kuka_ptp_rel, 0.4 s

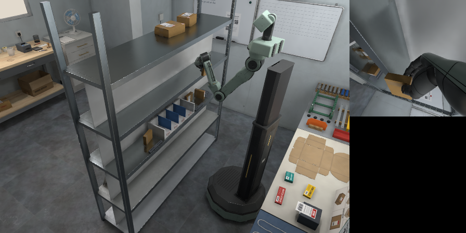R joints -15 28 128 -48 -111 -41, 582 -46 464, -1 -72 -69, 100 3 -4, 22, tips 19 36 148, 31 76 150, 8 77 150, -14 51 67. Torso joints 827. Base. Camera -730 1636 1440, 57 -57 -58, -70 -71 1

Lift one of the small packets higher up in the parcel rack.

PTP_REL {A1 -2.58, A2 10.65, A3 -21.48, A4 -7.14, A5 4.71, A6 11.31}
GRIP(6.8)
